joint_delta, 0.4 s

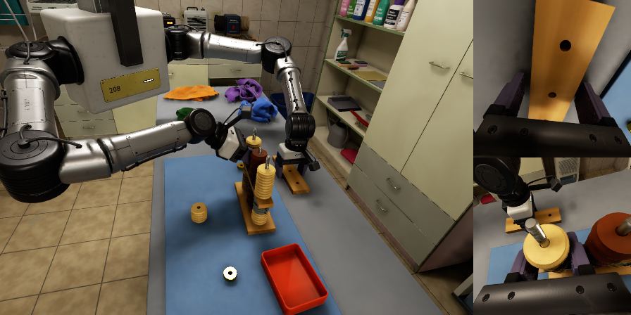R joints 78 26 -90 109 -145 42 53, 552 61 157, 56 66 -50, 77 -64 0, 42. L joints 91 35 -115 81 95 -65 9, 595 233 15, 0 -1 -100, -60 -80 0, 74. Torso joints 410. Camera 878 -426 553, -50 64 -58, 76 65 5

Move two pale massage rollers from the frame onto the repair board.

R500500500500500500500490 L514505507509506484502500
